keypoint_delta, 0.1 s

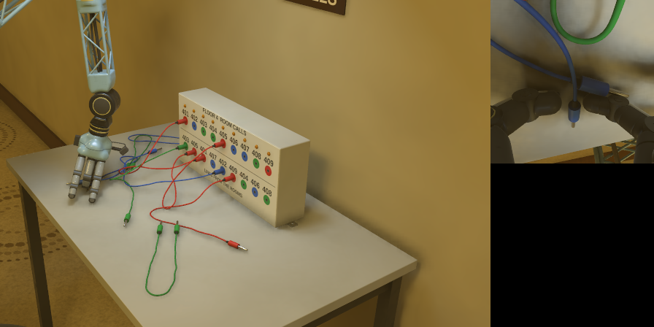R -481 884 1672, -26 96 -8, 12 -5 -99, 23, tips 0 -24 157, 30 123 158, 0 22 160, -30 124 157. Base. Camera 888, 1 43 90, 100 -3 0

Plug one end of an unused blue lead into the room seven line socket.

R499503502500500487501499498t500501501i500502498m500495500 B500500500
